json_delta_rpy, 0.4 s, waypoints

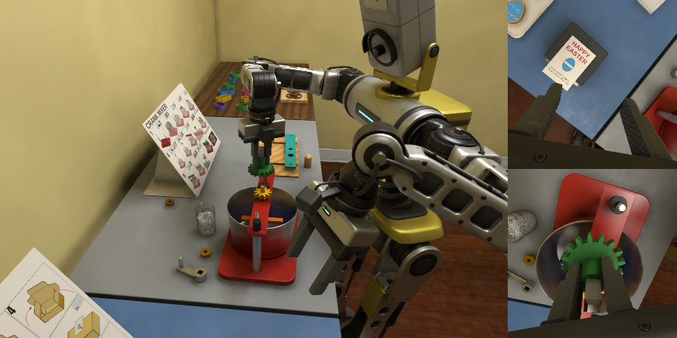R 367 -58 232, 1 -1 -100, -99 -15 0, 21. L 406 389 302, 38 -1 -93, 16 -99 7, 64. Base. Camera 567 745 705, -19 -84 -52, -98 22 0

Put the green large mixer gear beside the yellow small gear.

{"right": {"position": {"x": -9.3, "y": 9.4, "z": -12.0}, "rotation": {"roll": 0.1, "pitch": 0.1, "yaw": 0.0}, "grip": 0.00}, "left": {"position": {"x": 0.0, "y": -0.1, "z": 0.0}}}
